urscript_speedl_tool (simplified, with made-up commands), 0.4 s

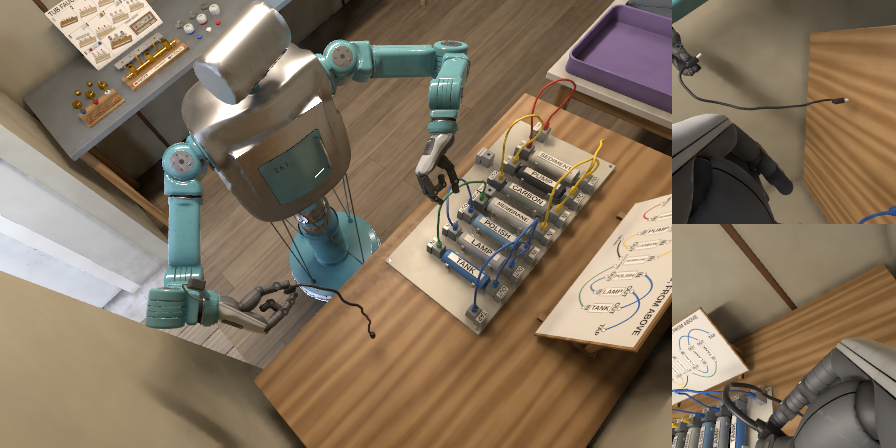R -242 714 242, 67 34 66, 48 48 -73, 3, tips 16 33 124, 16 58 126, 7 45 63. L 102 804 486, 41 70 -58, 82 0 57, 18, tips 15 -24 124, 15 -70 125, 7 -43 74. Base. Camera 1147, -18 87 47, 98 20 0

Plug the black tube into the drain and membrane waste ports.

right: speedl(in_tool([0.000, 0.000, 0.000, 0.00, 0.00, 0.00]), a=5)
right: rq_move(255)
right: set_thumb([0.000, 0.000, 0.000])
right: set_index([0.000, 0.000, 0.000])
right: set_middle([0.000, 0.000, 0.000])
left: speedl(in_tool([0.000, 0.000, 0.000, 0.00, 0.00, 0.00]), a=5)
left: rq_move(208)
left: set_thumb([0.000, 0.000, 0.000])
left: set_index([0.000, 0.000, 0.000])
left: set_middle([0.000, 0.000, 0.000])
set_base([-0.126, 0.011, -0.179])
